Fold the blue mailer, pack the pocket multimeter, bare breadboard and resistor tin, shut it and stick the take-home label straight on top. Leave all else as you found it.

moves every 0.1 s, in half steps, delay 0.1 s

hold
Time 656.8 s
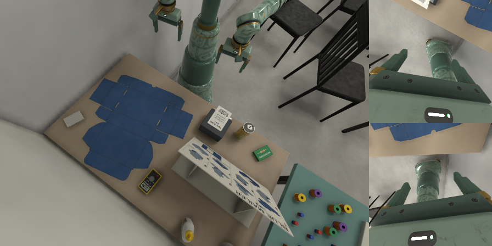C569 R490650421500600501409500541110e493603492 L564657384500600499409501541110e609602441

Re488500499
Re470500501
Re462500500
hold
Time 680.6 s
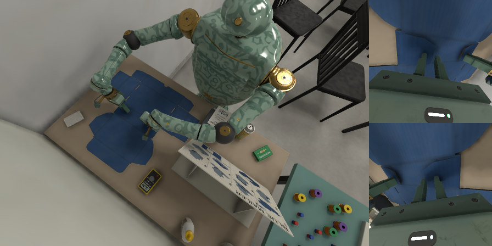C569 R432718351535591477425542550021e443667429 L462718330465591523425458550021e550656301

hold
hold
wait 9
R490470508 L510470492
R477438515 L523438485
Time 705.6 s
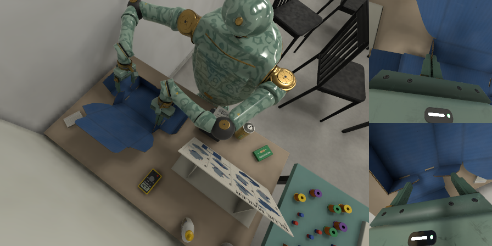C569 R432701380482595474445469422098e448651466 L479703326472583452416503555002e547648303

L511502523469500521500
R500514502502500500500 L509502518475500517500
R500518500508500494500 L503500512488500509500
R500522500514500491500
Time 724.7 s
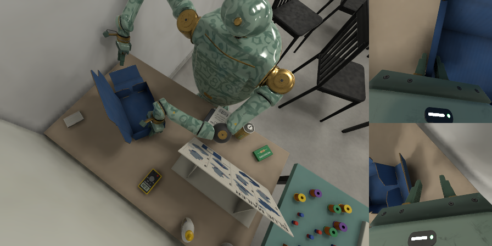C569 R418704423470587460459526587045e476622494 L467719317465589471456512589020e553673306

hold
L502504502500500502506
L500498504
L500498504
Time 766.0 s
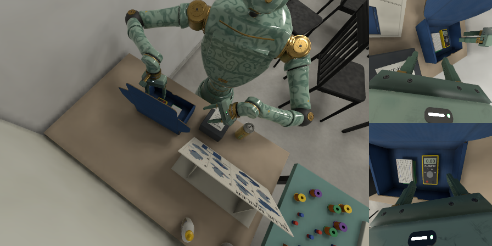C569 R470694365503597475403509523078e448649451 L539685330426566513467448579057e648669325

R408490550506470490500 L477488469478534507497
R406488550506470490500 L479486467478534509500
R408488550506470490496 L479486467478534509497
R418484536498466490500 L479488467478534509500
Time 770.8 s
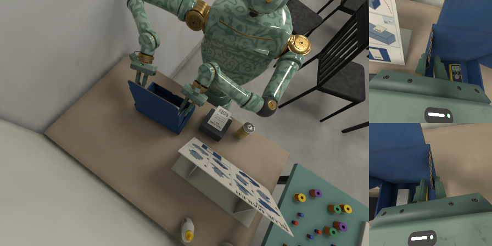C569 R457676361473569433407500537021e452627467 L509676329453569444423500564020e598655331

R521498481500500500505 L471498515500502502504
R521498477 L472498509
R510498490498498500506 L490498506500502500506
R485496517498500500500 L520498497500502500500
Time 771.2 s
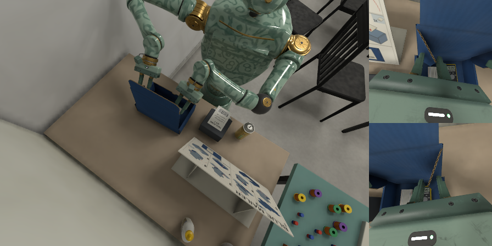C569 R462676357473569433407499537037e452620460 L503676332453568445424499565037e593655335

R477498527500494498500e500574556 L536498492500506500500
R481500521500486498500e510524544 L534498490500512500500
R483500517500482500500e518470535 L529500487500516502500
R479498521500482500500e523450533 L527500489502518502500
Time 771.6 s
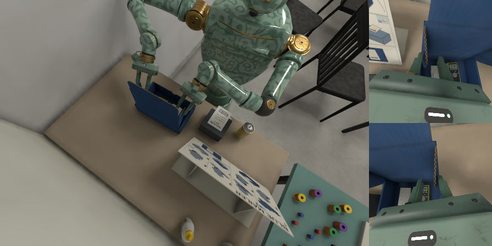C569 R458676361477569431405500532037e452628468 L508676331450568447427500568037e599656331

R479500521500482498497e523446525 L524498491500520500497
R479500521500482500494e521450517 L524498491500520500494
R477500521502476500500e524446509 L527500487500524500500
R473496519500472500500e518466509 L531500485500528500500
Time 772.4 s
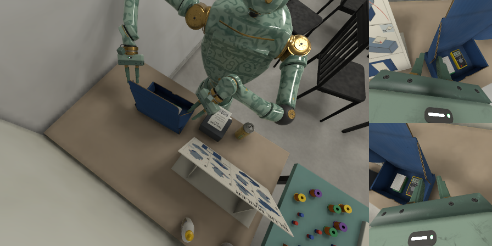C569 R446676371505569428400501494031e458621479 L521676325433568471459499591031e625661323

R476500489498430498507 L507502468502568500507
R477498483498424498500 L500500466500574502500
R475498481500424498505 L496500466500574502505
R475500483500426500500 L495500468500574502500
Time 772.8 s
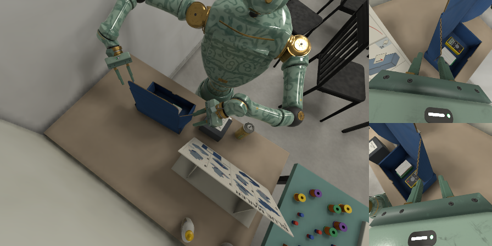C569 R441676368540568438415502447045e450643464 L522676319427568506506498600044e629661322

R483502475500434500494 L487500473500568502494
R502502458500450500500 L467500485500552504500
R520500453502468502510 L454500500500532502509
R531500469502486502500 L459500518
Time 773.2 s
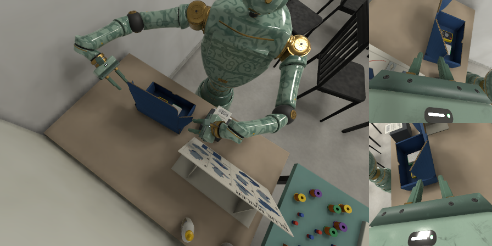C569 R438676363562567459443502418039e449653442 L519676314434567536546497589038e618658324

R539500486502498502513 L469498529498502500515
R540500490500502500500 L471498531498500500500
R539498486 L469498527
R535500482 L467500523
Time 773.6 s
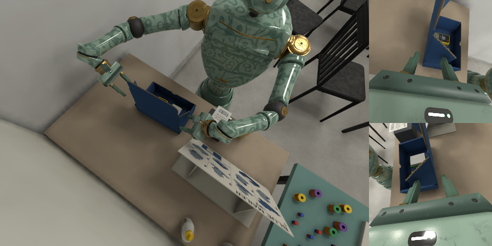C569 R447676358564568463448502414054e449655438 L510676319437567539551498586053e607657327

R533500477500500500492 L465500520500500500492
R533498475 L463498520
R531498477500500500497 L467498517500498500494
R523500483 L475498511
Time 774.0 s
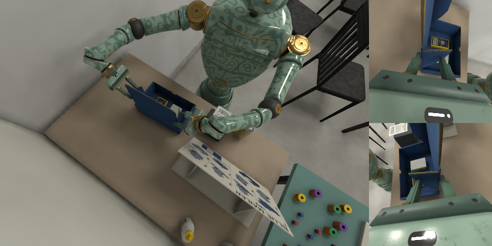C569 R453676353564568463448502414043e450657436 L503676323437567540552497586042e601655330

R515500489500500500491 L486498505500500502492
R504500492 L490500502500500502500
R500498492500502500490 L494500496500500500490
R498500492 L494500494
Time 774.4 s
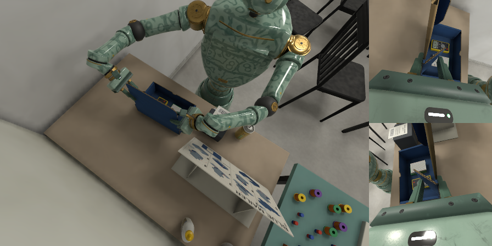C569 R456676350564568464449502414025e450657434 L499676324437567540551498586025e598654331

R496500492498500500490 L494500494500498500490
R496500492498500500490 L494500494500498500490
R496500494500500500493 L496500494500500500492
R496500496500500500493 L498500494498500500492
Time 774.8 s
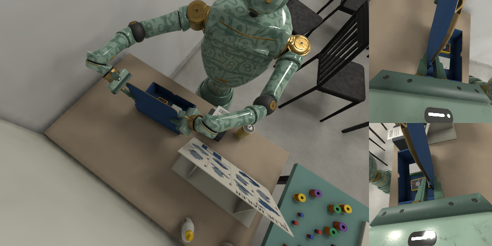C569 R455676349564567463448502414015e450657433 L498676322437567539551497586015e597654332

R496500496 L500500494
L500500496
hold
hold
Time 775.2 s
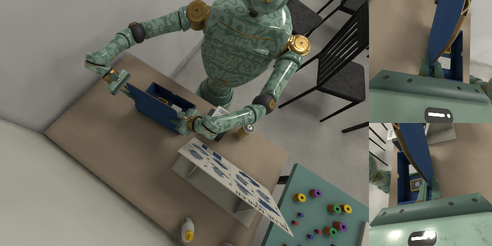C569 R455676348565567464449502414008e450657431 L498676322437566540551498586008e596653332

R503500512490502508500 L506500506488498505500
R511502523477502515500e493502570 L513502517477498513500
R515504529473500517500 L519502525471498517500
R515504529473500517500 L517504523471498517500
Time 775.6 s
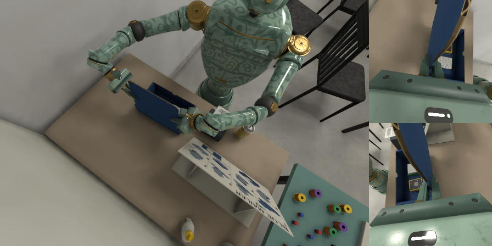C569 R456677350561567458448493415008e450658438 L499676323434567535551506586008e600656330

R515506527473500519500 L517506521473498517500
R515508527471500519500 L517506523473498517500
R515510529471500517500 L517508523471498519500
R515510529473500517500 L517508521471498519500
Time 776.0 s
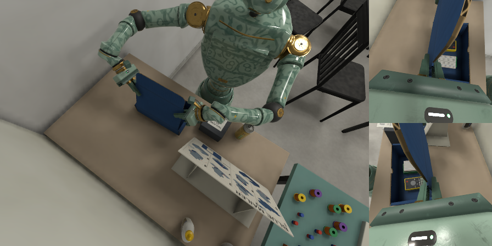C569 R459678355553564445451470418008e450656454 L502677329426564521549529582008e611663328

R515510527473500519500 L517510521473498517500
R513512525475498517500 L517510521475498517536
R507508516485500511500 L523514525
L529520525496500504540
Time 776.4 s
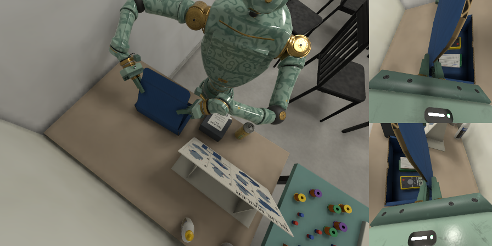C569 R462680361546557432456447427008e451637469 L506680334418557508544553573035e620672328

L540520512500500500525
L552512494500500500515
L559496477504500496500
L556478466506500490500
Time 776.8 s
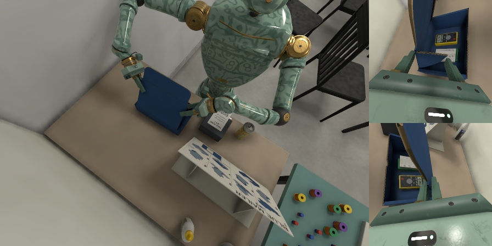C569 R462680361545557431457447428008e451636469 L516684336418557508543553573075e630674327

L533450473515498477500
L510424490524496465496
L498410498528496457500
L498406500528496457497
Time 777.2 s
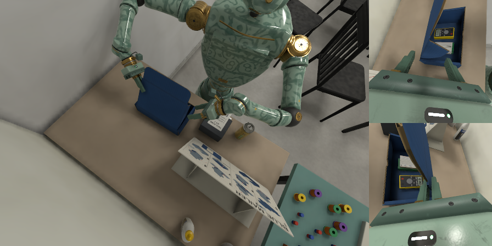C569 R462680361545557431456447427008e451636469 L521674331427567513549538579072e629661322

L498406498528496457500
L498412500526496459500
L498430502521496469500
L500456502513498481500
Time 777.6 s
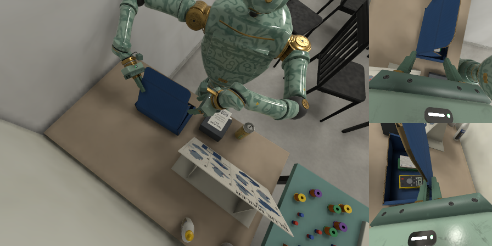C569 R462680361545557431457447428007e451636469 L521653330452583527552502585069e613631323

L502480500506498492500
L500494500502500498500
hold
hold
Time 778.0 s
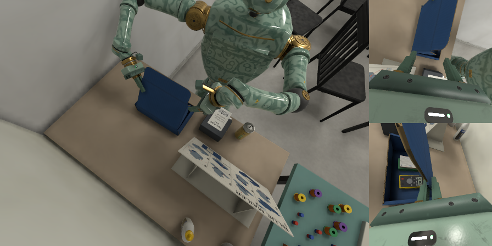C569 R462680361545557431457447427007e451636469 L521649330456585531552495586069e611628325

L465500522502500502500
L430500543
L414500554502502504500
L414498554502502506500
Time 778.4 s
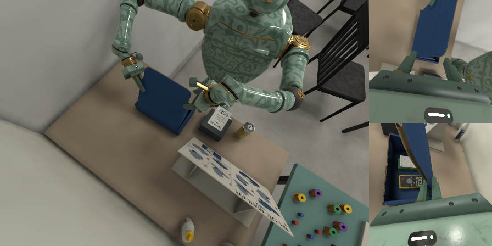C569 R462680361545557431457447427007e451636469 L511649336456584532552495585069e600628329

L414498554504502506500
L414500554504500506500
L414500554504500506500
L420502550
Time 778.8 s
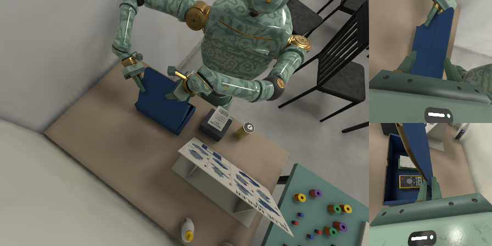C569 R462680361545557431457447427007e451636469 L493649347453581535553494584069e584627341

L450518536502500504500
L485536523
L511544519500500502500
L517548523
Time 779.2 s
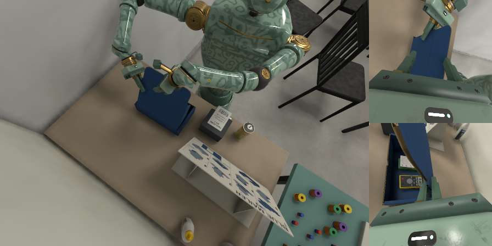C569 R462681361545557431457447428007e451636469 L485652353452580537554494584070e579629346

L513556519e527530469
L510562510
L504564500
L498560496496500502495
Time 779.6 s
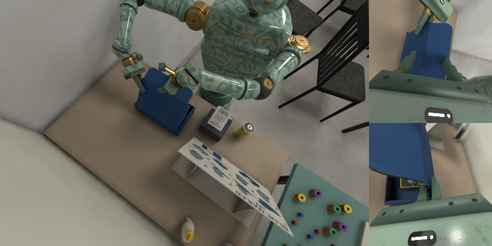C569 R462681361544558431457447427008e451636469 L488662358452579537554493584069e584635340

L493556486
L489552479
L491534484
hold
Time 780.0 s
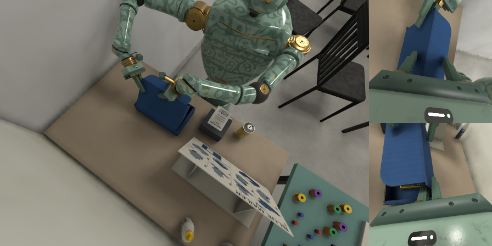C569 R462681361544557431457447427007e451635469 L487674356452579537554494584065e584643340

hold
hold
hold
hold
L500504498494500504493
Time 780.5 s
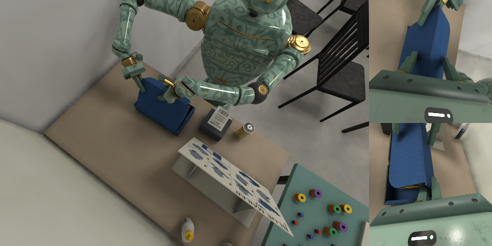C569 R462681361544557431457447427007e451636469 L486675356452580537554494584064e584643340

L498506496488500507486
L498506498486500509500
R502498502498500500531 L500506500488500507497
R507508514496504500500 L500506500492500506500
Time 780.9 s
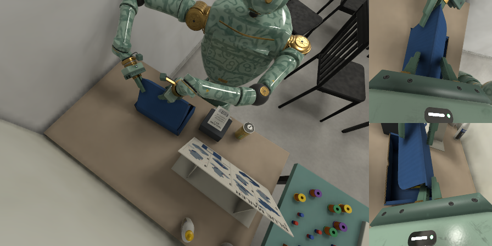C569 R462681361545557431457446428013e452635469 L486675355447580530554504584049e586644338

R507518530496508502540
R492522542496508502527e517460531
R476518545498504502523e514494535
R456508544e512520537
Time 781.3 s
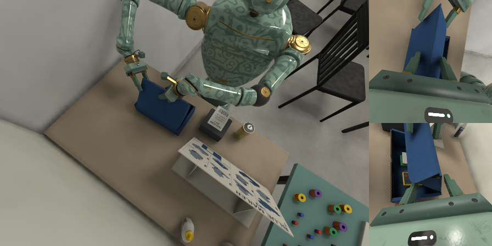C569 R462684368541556428454444431075e454627472 L486676355446579529554506584049e586644338

R442504539504500498482e509536530
R448510506522500493500e487550481 L502508502494500502500
R456520464545502488473 L504514506490500506500
R459528440557506484500 L506518508488500509500
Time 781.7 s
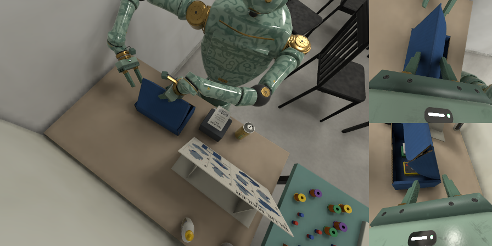C569 R451686372542561433453452426044e454634476 L487676356446580527554508584049e587644338

R459528438559508487484 L508520510486500509500
R459526438559508487500e483564347 L508520510486500509500
R465526436557508486496 L508520510486500509500
R489528429542504492500 L506520508486500509500
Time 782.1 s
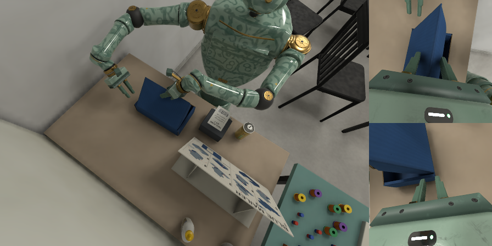C569 R442692357549579464445496416020e448652441 L488680358439577518552522582049e591646334

R517534423524502497500 L508520508486500507500
R536536419510502498500 L508520508486500507500
R546536418504502500500 L508520510486500509500
R555538422 L508520508486500509500
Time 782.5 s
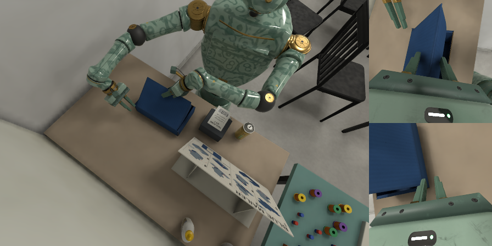C569 R448699341551582473445507417020e453655420 L490684360434575510550534580049e594648333

R563538429 L506518508486500509500e508506494
R571538441 L506520506486500507500
R574534455 L506520506486502507500
R559522489 L506520506486502509500
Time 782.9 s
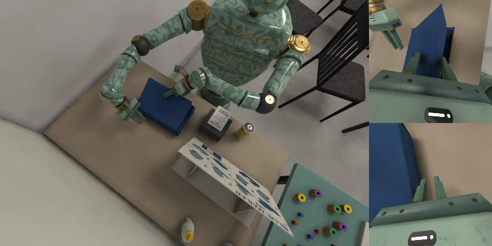C569 R460706329550582473445507417020e457659412 L491687362430571503548543576049e595650332

R541510518e487504533 L506520506486500509500
R523502527 L504514504490500506500
R513500521 L504508504494500504500
R506500510 L502506502496500502500
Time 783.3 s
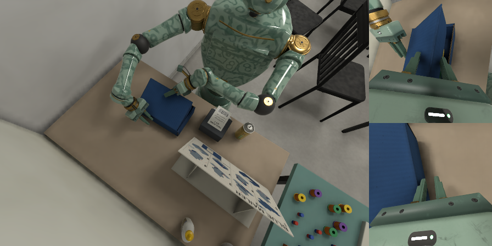C569 R468708331550582473444507417020e455661416 L491691363426567498545552572049e596653332

hold
hold
hold
L502510500494500504500
L502518502488500507500
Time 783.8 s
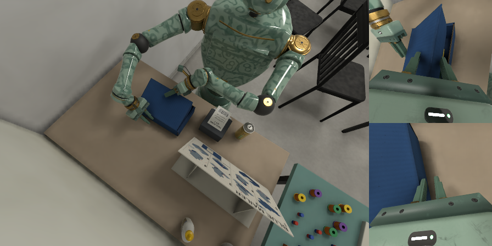C569 R468708332550582473444507417020e455661418 L492691363426567497545553572049e596654332

L502518502488498505500
L502512502496498502504
L504504504519500487500
L504500506543500472500
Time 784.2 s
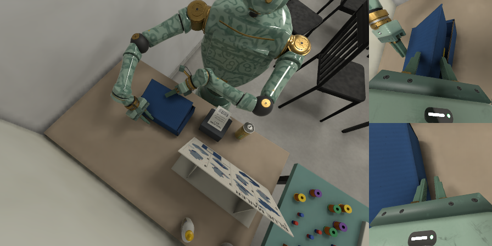C569 R468708332550582473444507417020e455661418 L492695364424565493543558569054e596657333

L504500504554500464500
R498496504 L504504504556500464500
R482476507500498500500 L504510508551500468500
R464452510500496500500 L504514510543500474500
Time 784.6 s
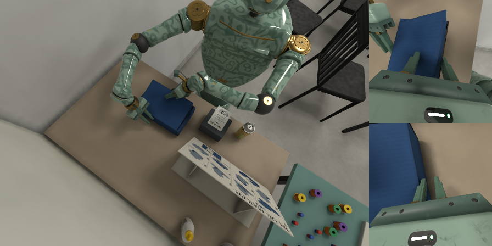C569 R468708332550582473445507417020e455660418 L493695365441578521552517584053e594653334

R453446522 L502520508533500479500
R455450532500498500500 L502526506525500483500
R454454540 L500528504514500491500
R458458540 L500526502
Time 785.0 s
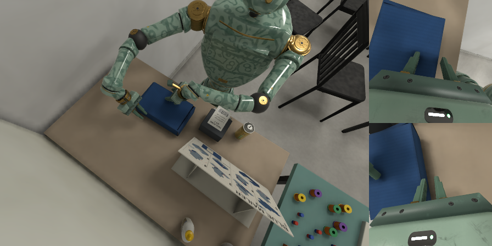C569 R458697337551582474446507416020e452655421 L494699366452579539552490585053e591657337

R475474527 L502516502
R492490510
hold
hold
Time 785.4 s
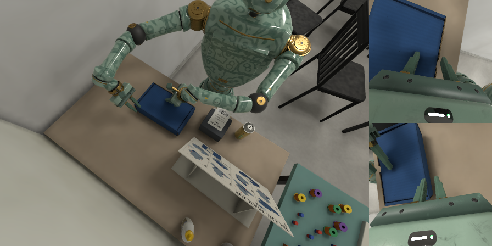C569 R453692342551582474446507416020e451653424 L494702366452579539553490584053e591658337

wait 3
R500500500
hold
hold
L508482496
L516458491
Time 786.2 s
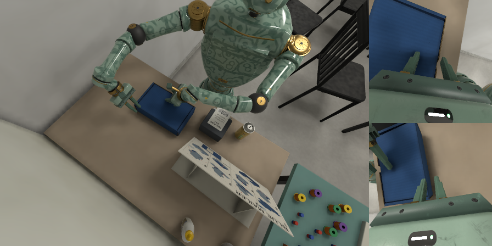C569 R453692342551582474446507416020e451653423 L494702366452579539553490585053e591658337

L521442487
L521446489
L512466495
L506486498
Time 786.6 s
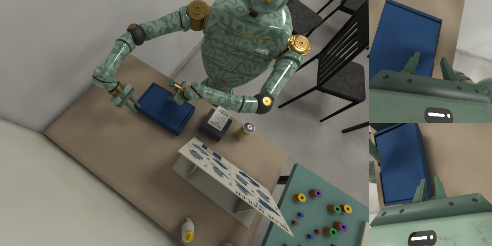C569 R453692342551582474446507416020e451653423 L498691364452579539552490585053e595652333

hold
hold
B499500501
B494497511
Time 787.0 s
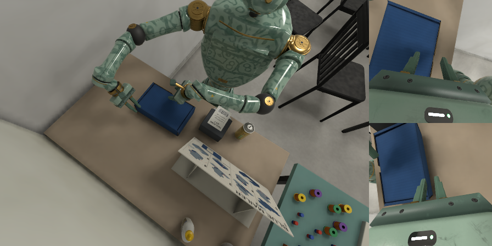C569 R453693342551582474446507416020e451653423 L498690364453579539552490585053e595652333

B484492528
B474487546
L502498506 B468485555
B468484556
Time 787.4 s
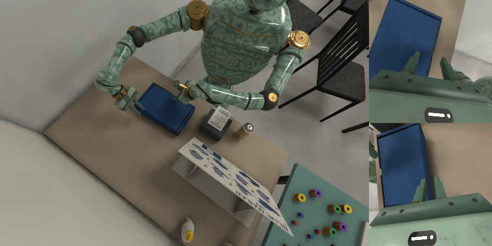C569 R460693338553582478453507412020e452653420 L503690364450579536546489588053e602652340

B472487548
B482491532
hold
hold
